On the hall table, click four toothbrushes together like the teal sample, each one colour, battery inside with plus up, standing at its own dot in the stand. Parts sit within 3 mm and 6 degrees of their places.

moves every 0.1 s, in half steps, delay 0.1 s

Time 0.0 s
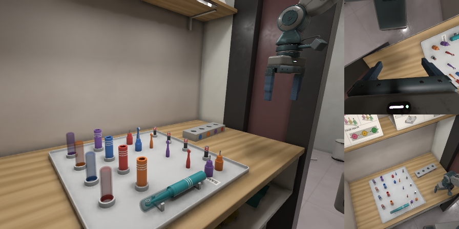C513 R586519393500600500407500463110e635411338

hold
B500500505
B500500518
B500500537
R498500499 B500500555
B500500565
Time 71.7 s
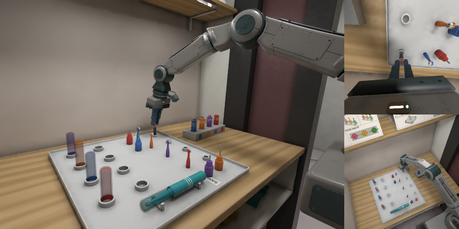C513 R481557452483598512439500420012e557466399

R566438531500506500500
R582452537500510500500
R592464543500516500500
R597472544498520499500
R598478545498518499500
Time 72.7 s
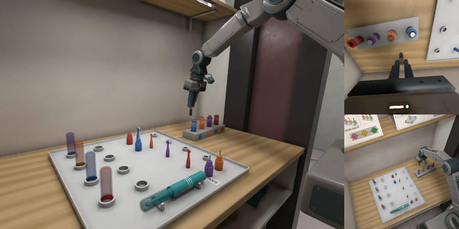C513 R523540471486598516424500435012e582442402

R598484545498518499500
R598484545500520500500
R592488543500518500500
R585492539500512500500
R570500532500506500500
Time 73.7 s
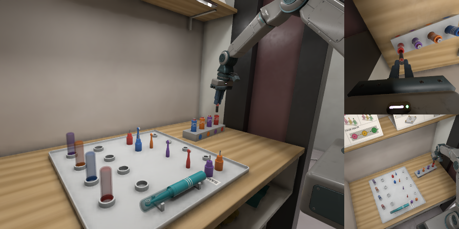C513 R560538488489598518413500450012e599439406

hold
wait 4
R500510503e503504508
R500520503e504508511
R502524501
R500522500
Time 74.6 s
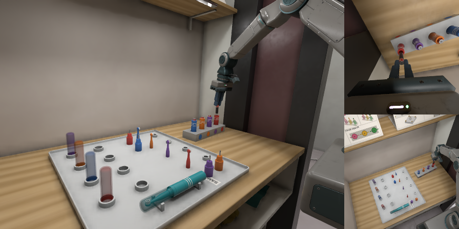C513 R560539488490598518413500450012e599439408

R500526500
R500532500
R500536500
R500534500
R500526500
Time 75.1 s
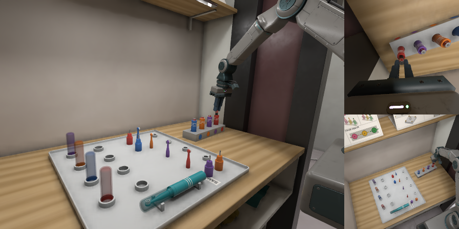C513 R560548488490598517413500450012e598443410

R501518498
hold
R500502500
hold
hold
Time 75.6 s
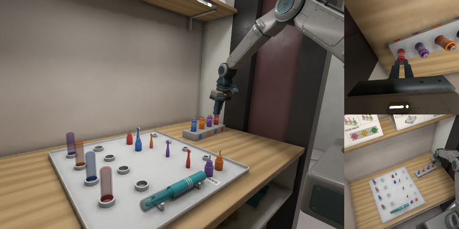C513 R560552488489598518413500450012e598444412

R500502500500500500517
hold
hold
hold
R500498500
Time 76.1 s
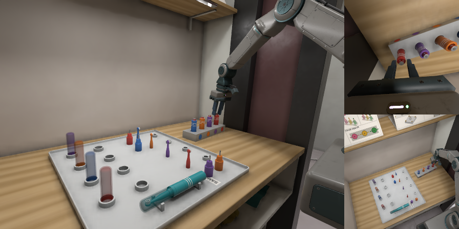C513 R560552488490598518413500450029e598444412

hold
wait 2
R500484500
R500468497
R497464479
R493474457
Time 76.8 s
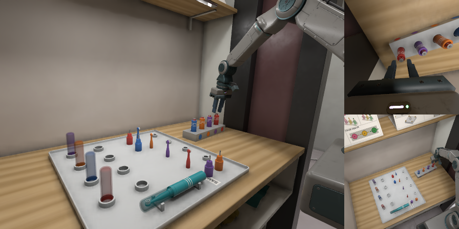C513 R560548488489598518413500450029e598443411

R486486430500490500500
R483496409500480500500
R484502396500478500500
R482504392500480500516
R481506391498480499500
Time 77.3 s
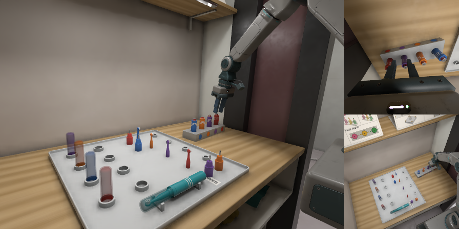C513 R557545470487598517419500441029e599432400

R481506391498480499500
R482506389500482500500
R482506389500482500500
R482506389498482499500
R482506392498480499500
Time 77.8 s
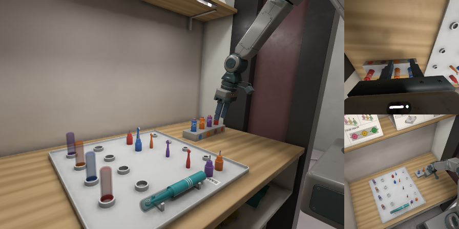C513 R552547438485598515431500427045e599424386

R481506391499480502500
R481506391499482502500
R482506389498482499500
R481506391498482499500
R481504391500482500500
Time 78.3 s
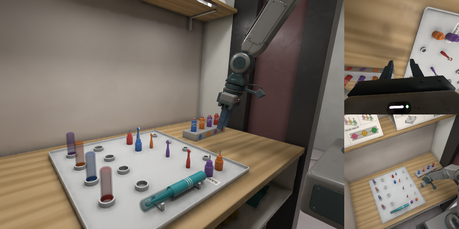C513 R547548412483598512443500418045e598419374

R482506392500480500500
R484506399500478500500
R485508410499478502500
R486516427499486502500
R486524443
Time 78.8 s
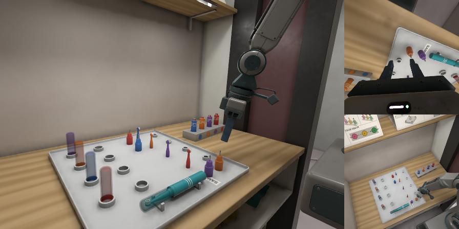C513 R542550383480598508461500408045e595416363

R489528467
R494524489
R499514502
hold
hold
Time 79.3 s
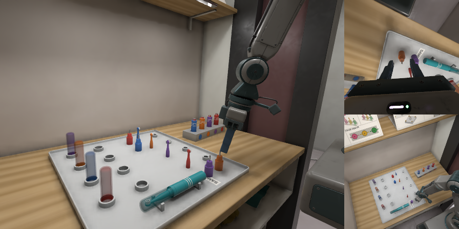C513 R540555378481598508461500408045e588418360

R500500500
hold
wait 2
R496514502
R493528502
R492542503
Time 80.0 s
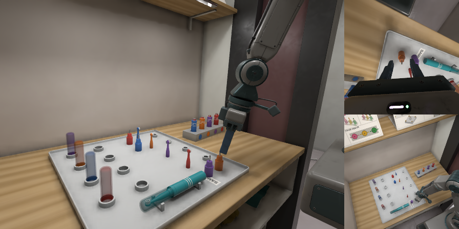C513 R540557378480598508462500408045e587419361

R492548503
R492548503
R490544502
R492532503
R496522502
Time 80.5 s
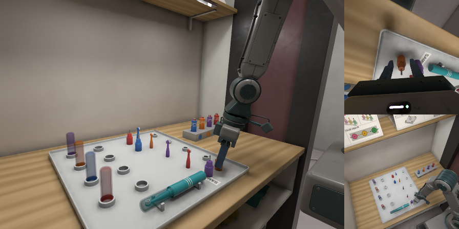C513 R537569379481598508462500408045e574426363

R499510502
hold
hold
R502500501500500500460
R500500500500500500460
R500500500500500500460
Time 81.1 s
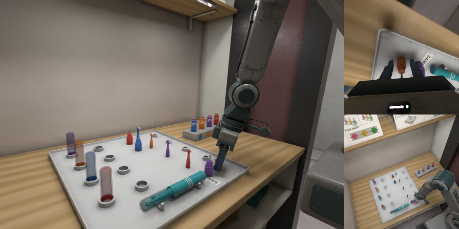C513 R537571379480598508462500408040e571429364

hold
hold
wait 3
R502484501
R501470508
R501460530500502500500
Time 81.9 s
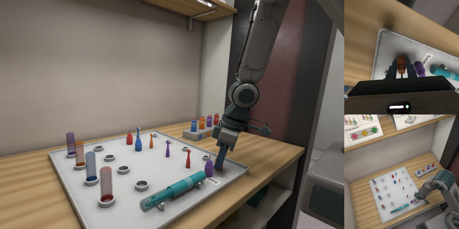C513 R537570379481598508462500408024e572428364

R501462557498508499500
R500464582498514499500
R499464597500520500500
R499466602502522501500
R501466603502522501500
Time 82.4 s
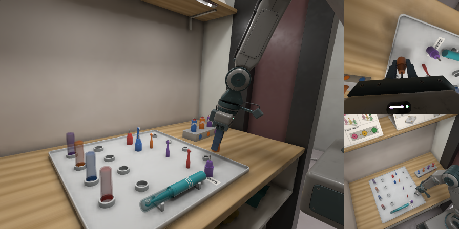C513 R537560395482598509453500412024e584424372

R501466603500520500500
R501466603500518500500
R499468602500518500500
R501468603500520500500
R501466603500520500500
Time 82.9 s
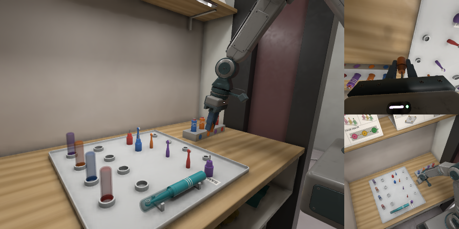C513 R537552422483598512438499421024e591425382

R501466603503520500500
R501466603501520498500
R499468602500520500500
R501472594500522500500
R502476584502522501500
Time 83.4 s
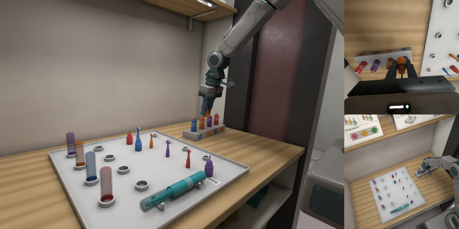C513 R537543449486598515425500434024e592429391

R499488568502514501500
R500500555
R500512534
R501518514
R499514502
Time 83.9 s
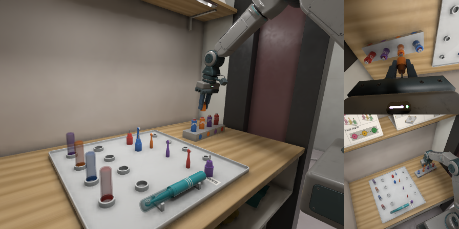C513 R537541465488598516418499442024e590434398

hold
R500500500
hold
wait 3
R501514498
R501530498
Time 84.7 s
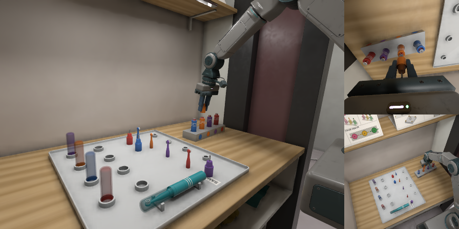C513 R537543466488598517418500442024e590435398

R502532501
R500524500
R501522498
R500524500
R500518500
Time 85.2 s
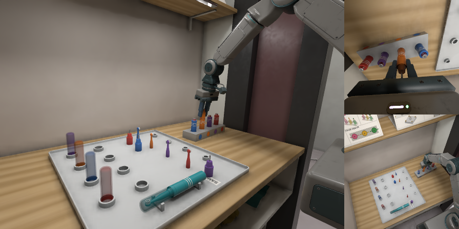C513 R537550465488598517418500442024e588438401

hold
hold
hold
R500502500
R500492500
R500486500
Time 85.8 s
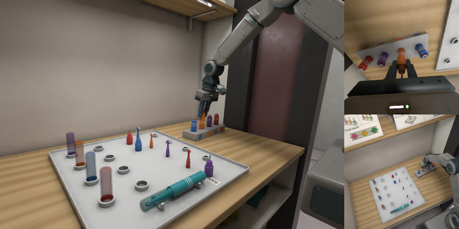C513 R537550465487598517419500442024e588438401

R500484500
R500490500
hold
hold
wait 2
R500506500
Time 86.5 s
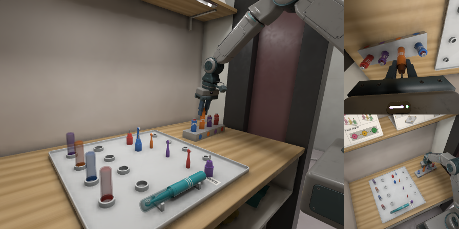C513 R537548465488598517418500442024e589437400

R500512500
R500514500
R500510500
hold
R501502498500500500517
